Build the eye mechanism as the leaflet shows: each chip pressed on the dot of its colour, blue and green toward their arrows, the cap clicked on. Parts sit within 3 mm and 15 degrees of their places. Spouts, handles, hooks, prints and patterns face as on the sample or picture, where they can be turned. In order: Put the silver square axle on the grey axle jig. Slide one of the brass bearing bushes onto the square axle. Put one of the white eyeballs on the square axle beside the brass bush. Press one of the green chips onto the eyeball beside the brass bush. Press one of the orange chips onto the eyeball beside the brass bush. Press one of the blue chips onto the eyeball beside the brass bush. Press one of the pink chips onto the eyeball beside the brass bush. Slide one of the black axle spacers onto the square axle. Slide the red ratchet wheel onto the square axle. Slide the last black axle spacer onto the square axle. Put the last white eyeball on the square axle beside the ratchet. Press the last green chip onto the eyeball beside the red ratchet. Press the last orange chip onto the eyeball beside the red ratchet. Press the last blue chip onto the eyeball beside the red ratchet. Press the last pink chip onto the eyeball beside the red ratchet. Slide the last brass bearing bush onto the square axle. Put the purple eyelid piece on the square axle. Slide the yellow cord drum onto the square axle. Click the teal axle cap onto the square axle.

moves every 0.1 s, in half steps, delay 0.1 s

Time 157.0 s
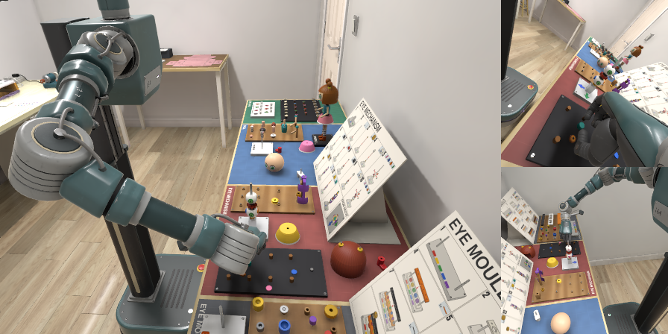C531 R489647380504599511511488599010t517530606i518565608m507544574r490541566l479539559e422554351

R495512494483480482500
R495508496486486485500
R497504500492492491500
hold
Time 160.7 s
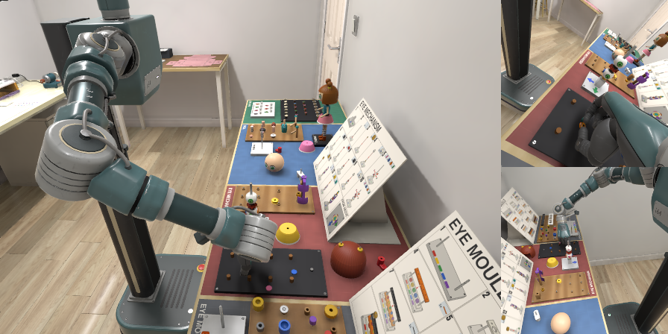C531 R491648382479598500510503599002t518534606i518557608m507544567r490541560l478541554e433557354

R518482533494510538500
R518480539492510537500
R520478543491510538500
R522476547490510537500
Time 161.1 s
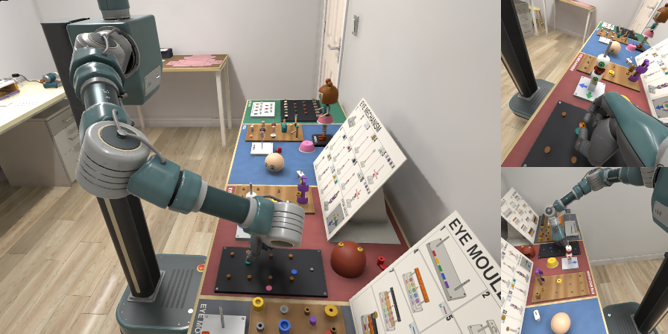C531 R494645389456590497515510598002t518534606i518557608m507544567r490541560l478541554e444560359

R523476552490508537500
R522476554488508536500
R521474556488508536500
R519472554488510536500
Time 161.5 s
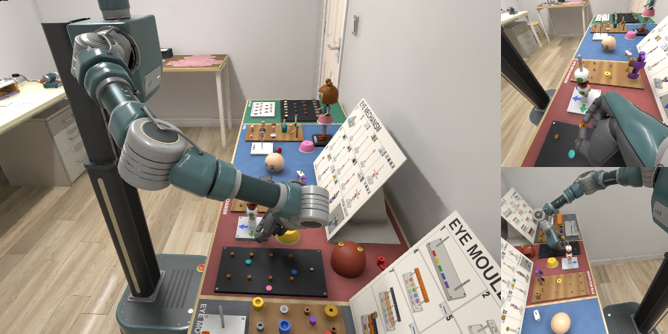C531 R499639399434575494517522596002t518534606i518557608m507544567r490541560l478541554e457562368

R518472553488510536500
R516472552486508535500
R514474548484508535500
R511476546484510535500
